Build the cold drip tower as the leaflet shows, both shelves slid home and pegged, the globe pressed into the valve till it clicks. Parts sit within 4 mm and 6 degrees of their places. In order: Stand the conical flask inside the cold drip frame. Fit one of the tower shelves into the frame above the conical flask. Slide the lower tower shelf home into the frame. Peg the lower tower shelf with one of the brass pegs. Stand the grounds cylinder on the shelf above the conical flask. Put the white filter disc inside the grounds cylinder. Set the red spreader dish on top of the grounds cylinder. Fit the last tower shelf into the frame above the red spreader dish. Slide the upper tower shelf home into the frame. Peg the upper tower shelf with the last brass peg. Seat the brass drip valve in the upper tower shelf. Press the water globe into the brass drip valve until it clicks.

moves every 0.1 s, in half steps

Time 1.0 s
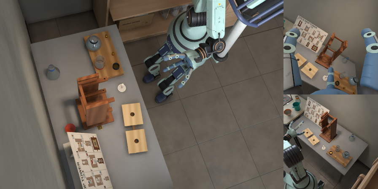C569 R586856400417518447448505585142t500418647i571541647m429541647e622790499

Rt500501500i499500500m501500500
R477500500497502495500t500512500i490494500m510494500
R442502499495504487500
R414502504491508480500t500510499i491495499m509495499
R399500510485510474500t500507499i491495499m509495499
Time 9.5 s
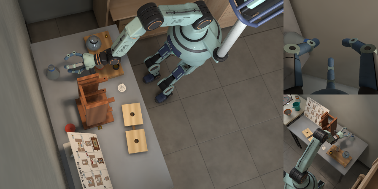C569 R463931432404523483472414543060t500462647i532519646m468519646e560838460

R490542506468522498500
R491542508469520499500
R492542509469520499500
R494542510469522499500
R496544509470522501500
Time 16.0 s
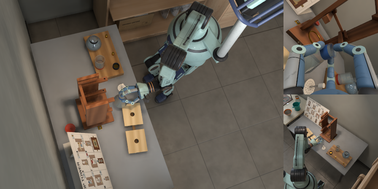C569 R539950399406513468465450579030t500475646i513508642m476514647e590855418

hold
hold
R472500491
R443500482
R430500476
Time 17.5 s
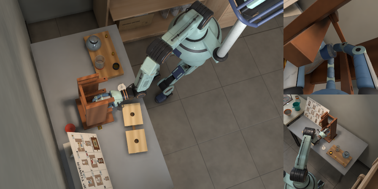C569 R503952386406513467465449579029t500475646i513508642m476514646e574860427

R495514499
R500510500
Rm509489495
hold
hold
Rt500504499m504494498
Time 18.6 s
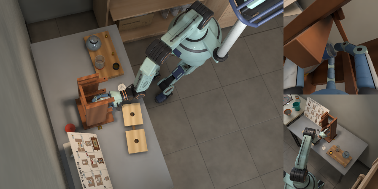C569 R502954386406513467465449579040t500469647i517510643m473517646e574862427

Rt500494500i512507503m496501500
Rt500499500i508504502
R517500506i505502501
R547498517i503501501
R571498526
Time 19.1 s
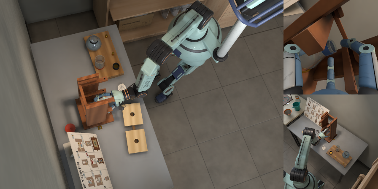C569 R507954388407513467465449579056t500464646i530517646m469518646e575861426

R583496528
R582498522501500497500i500501500
R572502509503496494500
R564504491504492486500t500488500i511507500m489506500
R558508473506486478500t500476500i522512500m479512500
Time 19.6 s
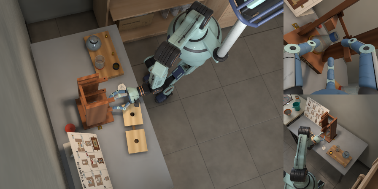C569 R528954391409519464459450577061t500461646i533519647m467519646e584855422

R549510465508484477500t500466500i530517500m470517500
R537508464509486479500t500469501i530517500m470517500
R526508464509486479500
R521508457508482474500t500490499
R515510459509482472500t500496499
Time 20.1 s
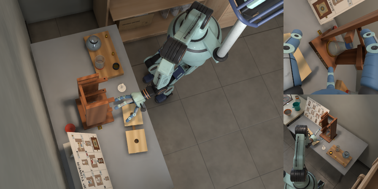C569 R538957381421541454439456566142t500421647i570540647m430540647e589846423

R508514465510482469500t500497499
R502518476510484469500t500499500
R500518484511484471500
R500516493512486470500
R501508497514488469500
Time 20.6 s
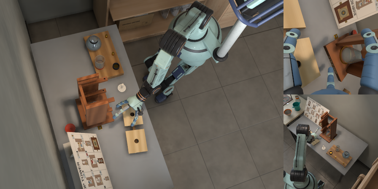C569 R540963374444565449419471552142t500419647i570540647m430540647e585838429

R503500498515488470500
R507492500517488469500
R514492501520492470500
R519494501521492472500
R524496502521492472500
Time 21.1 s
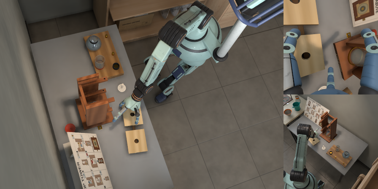C569 R544962374469585457409487540142t500419647i570540647m430540647e584831435

R528496504524494474500
R534492503528496477500
R539490503529498478500
R540490505531500482500
R542490505532500484500
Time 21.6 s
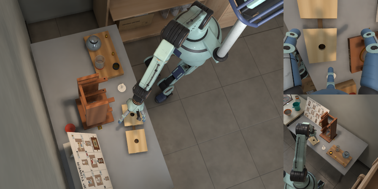C569 R554960376489597480407497536142t500419647i570540647m430540647e587830435

R538492506531500486500
R533492504527500491500
R523494503518500494500
R512498500508500498500
hold
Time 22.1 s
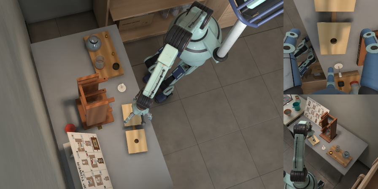C569 R561958378497600500406497535142t500419647i570540647m430540647e590832431

hold
hold
R492524507
R486550513
R483560515499500498500
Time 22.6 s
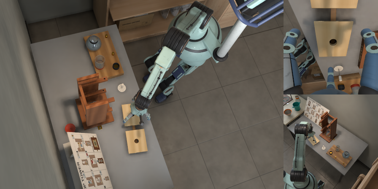C569 R559965380497600500406497535142t500419647i570540647m430540647e588835429

R484558512
R489550509500500500500
R494540506
R498536501
R500534500
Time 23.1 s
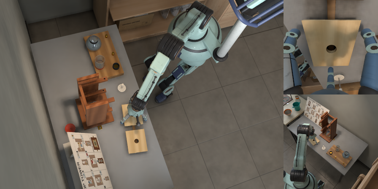C569 R557978381498600501406498535142t500419647i570540647m430540647e584844427

R499520498
hold
R500498500
Rt500506500i496498500m505497500
Rt500512500i490495500m510494500
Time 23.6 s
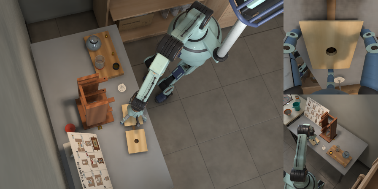C569 R557980381498600500406498535139t500423647i567539647m433538647e584846426

R500500500t500511500i491495500m510495500
Rt500509499i492495499m509495499
Rt500499500i501500500m500501500
Rt500500502i493496502m505497502
Rt500507503i485491503m512493503
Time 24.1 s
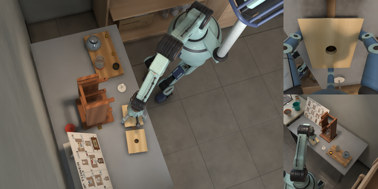C569 R557979381498600500406498535125t500429647i561536647m440534647e584846426

Rt500511503i481489503m518489503
Rt500512502i485490502m516491502
Ri486489502m514492501
Ri487488502m512493501
hold
Ri487487502
R500498500
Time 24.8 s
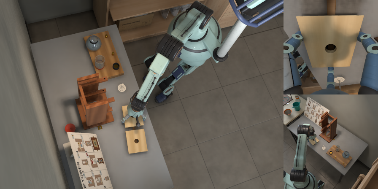C569 R557979381498600500406498535120t500429648i559535648m444532648e584846426

R500478500
R497454502
R488440512500498500500
R477438525502494499500t500512502i487486502m510494501
R467434535502490499500
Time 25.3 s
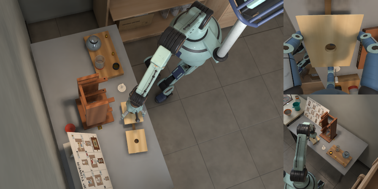C569 R554966385498600501405498532120t500429648i560534648m445532649e585837431

R462430543502488499500
R461428544499488498500
R462430545499490498500
R463432544500490500500i486486502m508493501
R465438539503490501500
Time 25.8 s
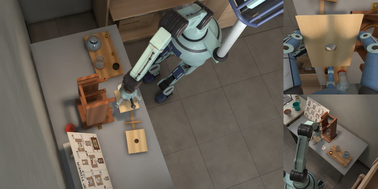C569 R543946397498600499402499522120t500429648i560534648m445531649e584823444

R461454525503492501500
R459476510500496500500
R454496497500498500500t501513502i487485502
R456508488
R473506490
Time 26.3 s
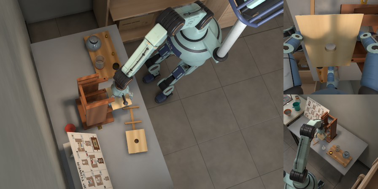C569 R532943398499600500402499518120t500429648i560534648m445531649e580824446

hold
hold
R500500500t501513502i486485502m507494501
R496500498
R481502495
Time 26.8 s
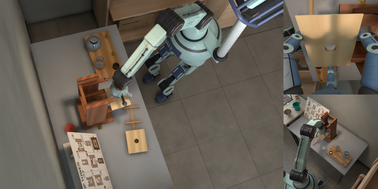C569 R531943397498600500402498518120t500428648i560533648m445531649e580825446

R465504492498502501500t501513502m506494500
R457504490498504501500
R457502490500504500500
R461504488t501513502i487484502m505494501
R462502487t501513502
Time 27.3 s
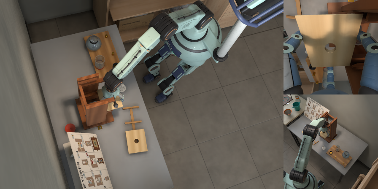C569 R520944395499600500402499521120t500428648i560533648m445530648e574832444

R465500488t501513502
R468502489t501514502m506497500
R482502492t501514502i486485501
Rt502513502
Rt502514502m506497501
Rt502513502
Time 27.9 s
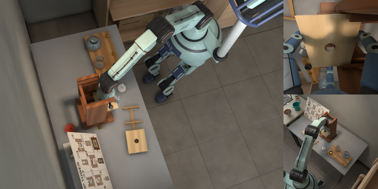C569 R515944393498600500402498521121t500427648i561533648m444529648e571837443

Rt501510502i489489502m504498501
Rt500503501i496496501m502499500
Rt500499500i501500500m499500500
Rt500497500i503501500m497502500
Rt500495499i505502500m496503500
Rt500495499i507504499m491507499
Rt500498499i504504499
Ri500502499m495505499
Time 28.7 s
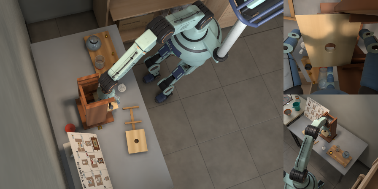C569 R515944393498600500402498521138t500422647i568538647m435536648e571837443

R500500500499500503500t500501500m498503499
R503494498496498509500t500501500
R510488497493498516500
R514486496494498517500
R519488501494498517500
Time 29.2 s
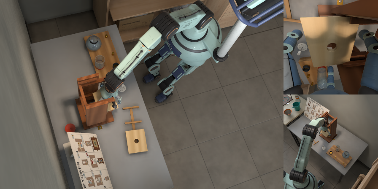C569 R516942392486599495403488520138t500423647i566538647m434538647e575831445

R537490511
R555492523497500502500
R563492526493502495500
R560494523488504491500
R544496516480508493500
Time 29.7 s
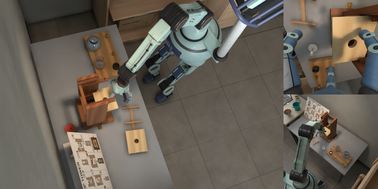C569 R531940397487598487403490523138t500423647i566538647m434538647e583819450

R527498510476514498500t500506500i495497500m505497500
R517500506476518502500t500512500i490494500m510494500
R514502504478518506500t500511500i490495500m510494500
R505500501482518508500t500508500i490495500m510495500
R500502500483518510500t500505500i490495500m510495500
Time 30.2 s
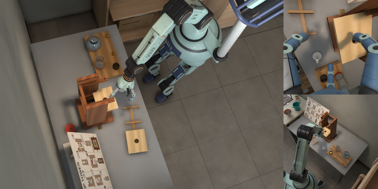C569 R535940398478593469409492541110t500436647i554531647m446531647e586813455

R499502498485516511500t500505500i490494500m510494500
R499502498488516512500t500506500i490494500m510494500
R498504497490516515500t500507500i490494500m510494500
R498504497491518517500t500508500i490494500m510494500
R498502497494518517500t500508500i490494500m510494500
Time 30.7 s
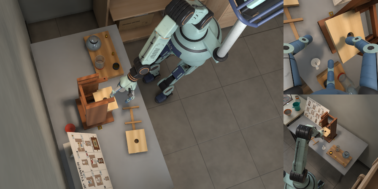C569 R533940397458584466420484558076t500448647i537521647m463521647e589813453

R500502496497516518500t500509500i490494500m510494500
R498504497498516520500t500509500i495497500m505497500
R498504497499516519500t500512500i496498500m504498500
R498502497502516520500t500508500i499499500m501499500
R497504495504514519500t500509498i486492496m515492496
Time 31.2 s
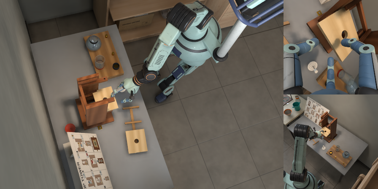C569 R532941396441576473432471567058t500461647i531518647m469518647e591815448

R488504491504510514500t500505500i499499500m501499500
R472502488503508510500t500511498i489493496m511494496
R456500484t500500501i506503501m494503501
R444502479
R444502479t500496501m493505502
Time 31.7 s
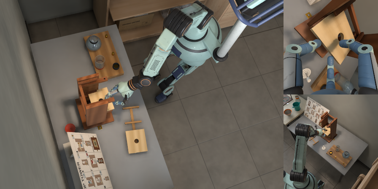C569 R521941392435573477437466570051t500466647i528516646m471516646e588820444

R448500482
R462500487
R476500491
R488500495
Rm501500500
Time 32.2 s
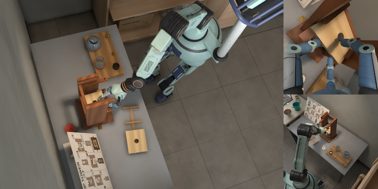C569 R514942390436573477437466570055t500465647i530517646m468517647e584824443

hold
Rm502501500
R500498500
R518496508
R540492516500500500500t500506500i495498500m507498500
R540486530502496492500t500507498i492496498m509495497
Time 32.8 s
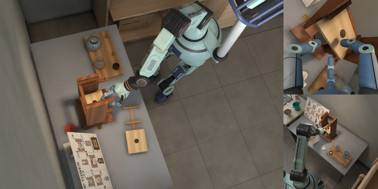C569 R520940392436573477436466569049t500468647i528516646m472517647e586821444

R527480542505492485500t500522492i473485488m527484487
R510482550506490483500t500504501i497498501m503497501
R499488554505488481500t500499502i502501503m498501503
R494496566505484476500t500501501i499499501m501499501
R495502575505482476500t500519491i477487487m522487487
